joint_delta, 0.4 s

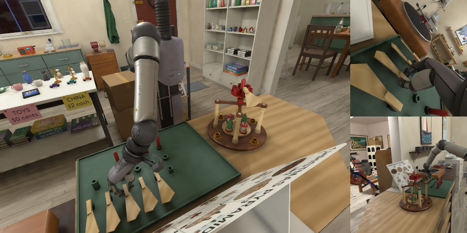R joints 121 3 -20 83 -36 -37 106, 520 -385 37, -2 0 -100, 0 -100 0, 9, tips 12 27 105, 20 49 106, 6 49 106, -9 34 56. Torso joints 744. Base. Camera 869 -360 485, -76 35 -54, 46 89 -7

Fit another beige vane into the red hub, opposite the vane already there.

R528505506495506460466491t501508498i499498499m499496499r500500497 B500500500
